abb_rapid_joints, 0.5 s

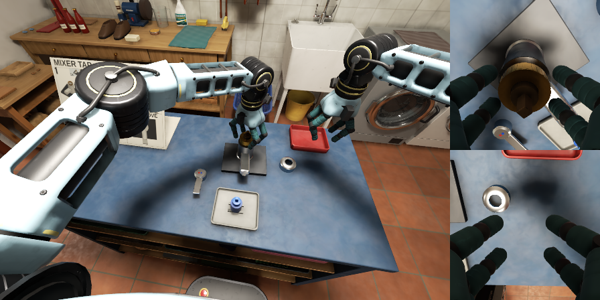R joints 107 38 -109 80 -76 85 -53, 550 -214 1042, 0 0 -100, 4 -100 0, 38, tips 19 -28 131, 19 27 131, -19 27 131, -19 -27 131. L joints 97 3 -108 56 -74 79 -77, 558 5 976, 0 0 -100, -62 -79 0, 50, tips 18 33 131, 19 -33 131, -19 -33 131, -19 33 131. Torso joints 737. Base. Head 9 51. Camera 130 11 1431, 62 10 -78, 16 -99 0
T_ROB_R: MoveAbsJ [107.1,38.1,-108.5,80.4,-75.6,84.9,-52.9], vmax, fine, tool0;
T_ROB_R: g_MoveTo 38.3;
T_ROB_R: Set_thumb [18.5,-27.6,131.2];
T_ROB_R: Set_index [18.6,26.9,130.8];
T_ROB_R: Set_middle [-18.6,27.3,131.2];
T_ROB_R: Set_ring [-18.6,-26.9,130.7];
T_ROB_L: MoveAbsJ [96.7,2.5,-108.4,56.1,-74.2,78.8,-77.0], vmax, fine, tool0;
T_ROB_L: g_MoveTo 49.9;
T_ROB_L: Set_thumb [18.4,33.1,130.8];
T_ROB_L: Set_index [18.6,-33.0,130.6];
T_ROB_L: Set_middle [-18.6,-33.0,131.1];
T_ROB_L: Set_ring [-18.6,32.6,130.6];
Set_torso [737.0];
Set_base [0.0,0.0,0.0];
Set_head [9.0,50.9];

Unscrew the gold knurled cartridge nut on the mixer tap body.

T_ROB_R: MoveAbsJ [107.1,38.1,-108.5,80.4,-75.6,84.9,-53.0], vmax, fine, tool0;
T_ROB_R: g_MoveTo 38.4;
T_ROB_R: Set_thumb [18.5,-27.5,131.3];
T_ROB_R: Set_index [18.6,27.3,130.9];
T_ROB_R: Set_middle [-18.6,27.5,130.8];
T_ROB_R: Set_ring [-18.6,-27.2,130.8];
T_ROB_L: MoveAbsJ [95.6,2.7,-106.4,55.6,-76.3,80.0,-107.9], vmax, fine, tool0;
T_ROB_L: g_MoveTo 18.9;
T_ROB_L: Set_thumb [18.4,20.1,129.1];
T_ROB_L: Set_index [18.6,-18.7,128.8];
T_ROB_L: Set_middle [-18.6,-17.7,128.3];
T_ROB_L: Set_ring [-18.6,17.9,128.7];
Set_base [0.1,0.0,0.0];
